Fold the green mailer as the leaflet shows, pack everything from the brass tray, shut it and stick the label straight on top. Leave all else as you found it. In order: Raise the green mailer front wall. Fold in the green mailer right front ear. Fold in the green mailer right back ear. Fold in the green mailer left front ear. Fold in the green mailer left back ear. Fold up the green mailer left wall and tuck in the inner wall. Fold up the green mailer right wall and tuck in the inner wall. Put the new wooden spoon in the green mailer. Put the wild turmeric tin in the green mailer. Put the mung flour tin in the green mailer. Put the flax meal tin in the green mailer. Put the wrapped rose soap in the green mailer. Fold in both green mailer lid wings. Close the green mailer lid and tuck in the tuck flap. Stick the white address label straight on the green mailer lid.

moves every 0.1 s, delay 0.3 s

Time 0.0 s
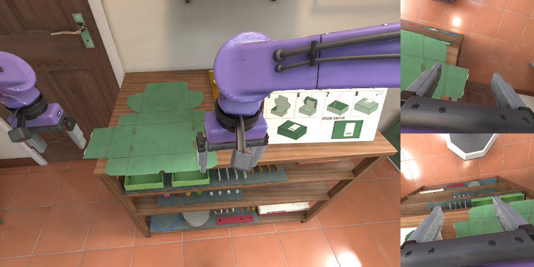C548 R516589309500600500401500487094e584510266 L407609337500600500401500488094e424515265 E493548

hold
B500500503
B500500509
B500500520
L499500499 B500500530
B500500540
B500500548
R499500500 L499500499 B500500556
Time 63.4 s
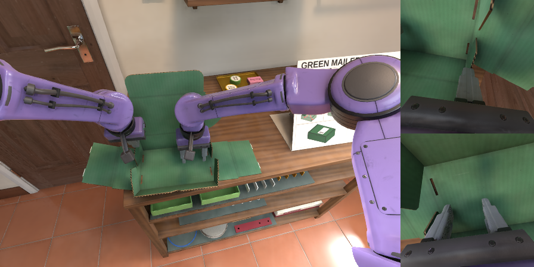C548 R496638347500600500401500488055e564546312 L451622351495594534401499488000e441516271 E493548

R502483497500478500500e510500500 L500506502500500500500
R503484497500478500500e510499499
R503484497500478499500e510500499
R504486497499478499500
R506488496499478499500
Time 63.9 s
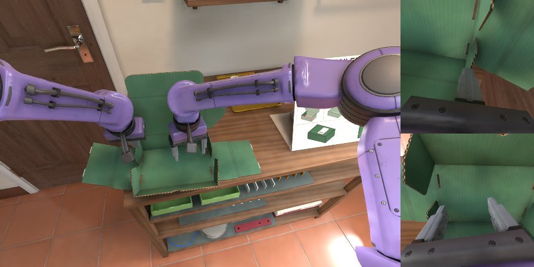C548 R493626343500600500407500463075e565543311 L451622351495594534401499488000e441516271 E493548

R507490495499478500500
R508491495500478500500
R510494494500478500500
R512496493500478500500e517505499
R513498493500479500500e518507500
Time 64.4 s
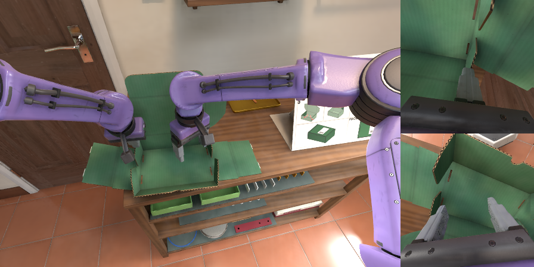C548 R496619341500600500426500433075e571543310 L451622351495594534401500488000e441516271 E493548

R514500493500479500500e518507499
R515502492499478499500e518507499
R515503491499478499500e518508498
R515502491499478499500
R516502491500478500500
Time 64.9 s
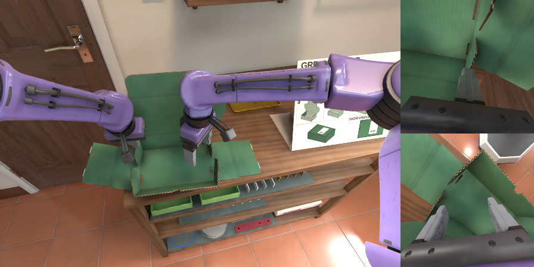C548 R501617337499600501453500412075e579544309 L451622351495594534401500488000e441516271 E493548

R516502491500478500500
R515504492500478500500
R512507494499479499500e514511499
R508510497499480499500e510514502
R503511503499486500500
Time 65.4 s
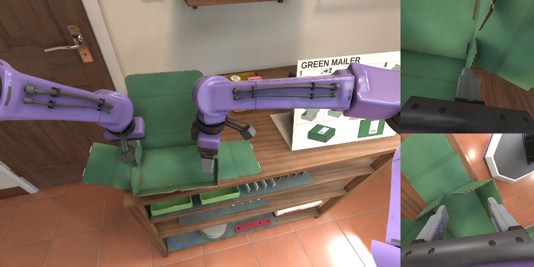C548 R509617332499600501487500401075e588548308 L451622351495594534401500488000e441516271 E493548

R500510508500493500500
R498507513
R498503517
R497500519
R497500520
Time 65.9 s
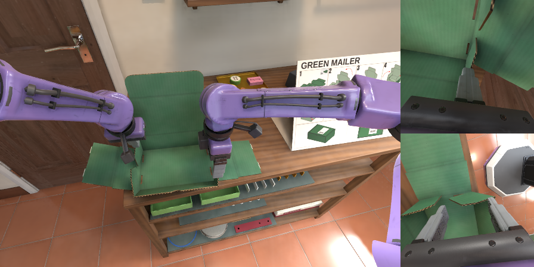C548 R512620331500600500513500401075e592553308 L451622351495594534401500488000e441516271 E493548

R497502520
R497504520
R497505520
R497507519e493508505
R497508515
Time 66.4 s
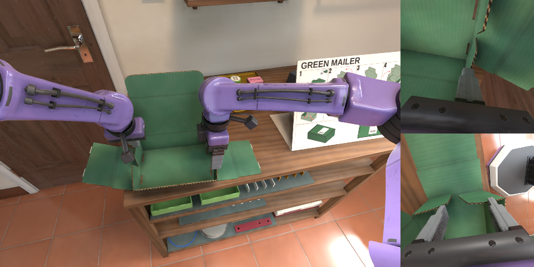C548 R511621339500600500514500401076e589554310 L451622351495594534401500488000e441516271 E493548

R498509511
R499511507
R499513505
R499514504
hold
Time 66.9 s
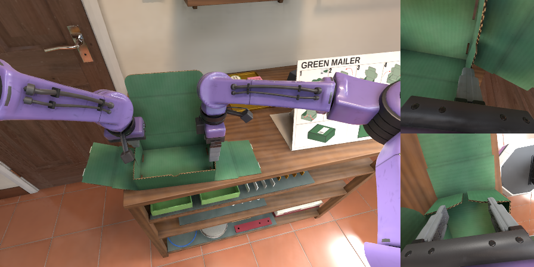C548 R510623346500600500514500401075e585556312 L451622351495594534401500488000e441516271 E493548

hold
L488498497498501494500
L476491492496502487500
L464487488495503482500
L458489486494503480500
